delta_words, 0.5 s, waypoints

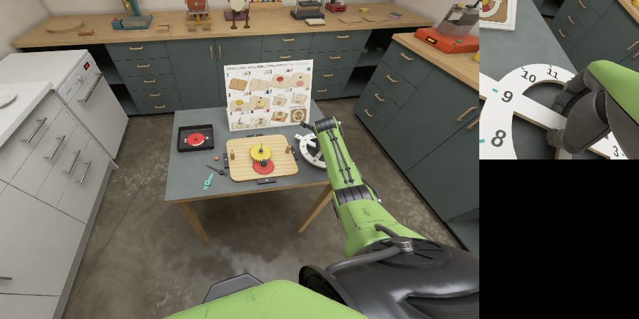R 363 638 564, 1 100 -1, 71 0 70, 19, tips 15 32 124, 23 64 126, 6 67 125, -10 43 56. Base. Camera 669, 0 79 61, 100 0 0

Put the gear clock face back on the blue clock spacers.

R left 35 up 60 near 5 ccw 2 tipright 1 close 15t502525490i498484495m500489496r500499501 B500500500
